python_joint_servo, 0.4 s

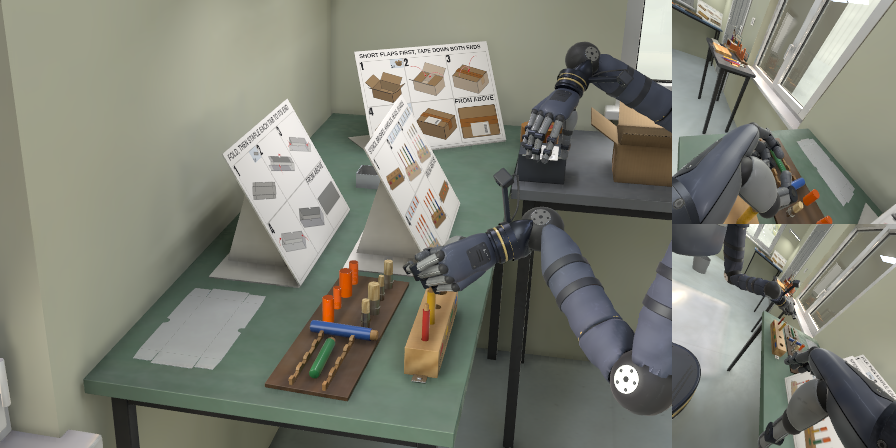R joints -4 59 22 121 108 -86 -46, 370 -300 1023, 6 20 -98, 28 94 21, 96, tips 15 -12 123, 21 106 124, 4 106 125, -13 107 122, -28 104 102. L joints 12 20 -40 123 -43 -89 137, 535 181 966, 90 -17 -40, -18 -98 0, 10, tips 18 -30 106, 17 -65 108, 7 -43 74, -10 -40 66, -22 -39 60. Torso joints 711. Base. Camera 175 1544 1618, 31 -87 -38, -94 -34 0
right.servo_j([-0.066, 1.032, 0.383, 2.118, 1.878, -1.509, -0.797])
right.gripper.move(0.096)
right.move_thumb(0.015, -0.012, 0.123)
right.move_index(0.021, 0.106, 0.124)
right.move_middle(0.004, 0.106, 0.125)
right.move_ring(-0.013, 0.107, 0.122)
right.move_little(-0.028, 0.104, 0.102)
left.servo_j([0.201, 0.358, -0.696, 2.150, -0.752, -1.560, 2.394])
left.gripper.move(0.010)
left.move_thumb(0.018, -0.030, 0.106)
left.move_index(0.017, -0.065, 0.108)
left.move_middle(0.007, -0.043, 0.074)
left.move_ring(-0.010, -0.040, 0.066)
left.move_little(-0.022, -0.039, 0.060)
torso.move(0.711)
base.move(0.000, 0.000, 0.000)

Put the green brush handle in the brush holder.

right.servo_j([-0.068, 1.030, 0.382, 2.118, 1.876, -1.508, -0.799])
left.servo_j([0.316, 0.517, -0.576, 2.138, -0.205, -1.514, 2.035])
left.gripper.move(0.016)
left.move_thumb(0.018, -0.026, 0.106)
left.move_index(0.017, -0.069, 0.107)
left.move_middle(0.007, -0.044, 0.074)
left.move_little(-0.021, -0.039, 0.060)
torso.move(0.712)
